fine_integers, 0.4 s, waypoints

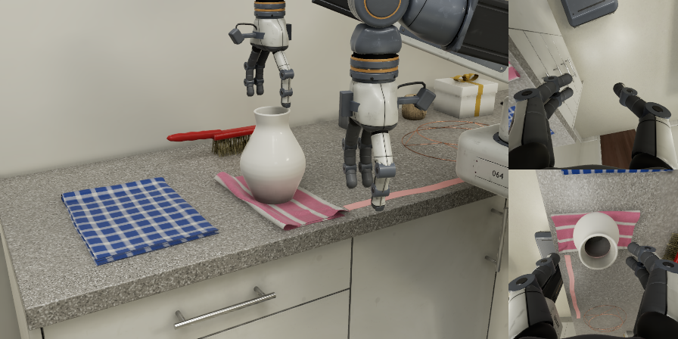R 434 -493 1140, 1 -1 -100, 3 -100 1, 99, tips 0 -59 146, 12 57 147, -12 58 147. L 513 -82 1099, 0 0 -100, 35 94 0, 60, tips 0 39 145, 12 -38 147, -12 -38 147. Camera 978 480 1390, -43 -83 -35, -88 47 -3
43374,-49279,113989,31329,444,210,9939,0,-5896,14560,1151,5735,14673,-1152,5770,14679,51347,-8185,109865,-5544,-30916,-35,5990,0,3881,14544,1152,-3822,14670,-1151,-3814,14679

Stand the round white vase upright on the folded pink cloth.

47444,-44738,115766,31298,443,379,9999,0,-5927,14555,1152,5765,14668,-1151,5809,14674,51344,-8204,109870,-5548,-30919,-36,5977,0,3801,14594,1151,-3833,14663,-1152,-3837,14669
